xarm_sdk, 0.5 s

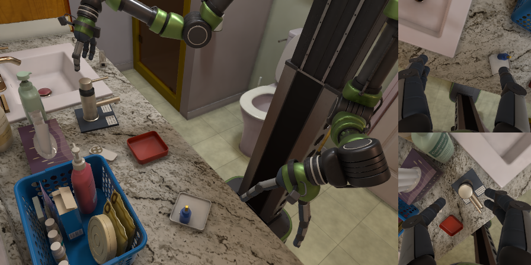R 613 -467 260, 17 -10 -98, -67 -74 -4, 72, tips 0 -45 146, 12 44 147, -12 44 147. L 479 300 215, 34 0 -94, 24 -97 9, 126, tips 0 75 145, 12 -74 147, -12 -74 147. Base. Camera 885 431 776, -52 -53 -67, -78 61 13
right.set_servo_cartesian([612.9, -467.5, 260.5, -177.4, -11.2, -42.9])
right.set_gripper_position(486)
right.move_thumb(0.0, -44.9, 146.0)
right.move_index(11.5, 44.3, 147.0)
right.move_middle(-11.5, 44.3, 147.0)
left.set_servo_cartesian([479.2, 299.9, 215.0, 174.5, -19.3, 15.9])
left.set_gripper_position(850)
left.move_thumb(0.0, 75.2, 145.4)
left.move_index(11.5, -74.1, 146.5)
left.move_middle(-11.5, -74.1, 146.5)
base.move(0.0, 0.0, 0.0)

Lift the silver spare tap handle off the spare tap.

right.set_servo_cartesian([612.3, -468.2, 205.2, -182.6, 0.2, -38.9])
right.set_gripper_position(371)
right.move_thumb(0.0, -31.9, 143.9)
right.move_index(11.5, 33.7, 145.4)
right.move_middle(-11.5, 33.7, 145.4)
left.set_servo_cartesian([478.5, 299.0, 215.5, 174.5, -19.3, 15.9])
